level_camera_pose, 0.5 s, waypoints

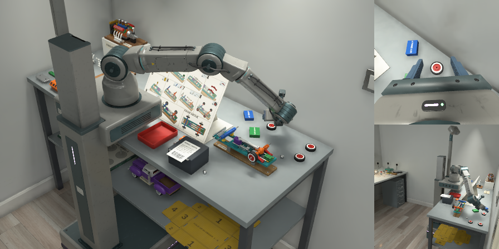R 376 1073 1612, -1 62 79, 100 -1 2, 71. Base. Camera 1134, 0 57 82, 100 0 0
R594768653499562579600499502071 B500500500

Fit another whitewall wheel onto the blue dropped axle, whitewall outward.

R593779654499562579600500501071
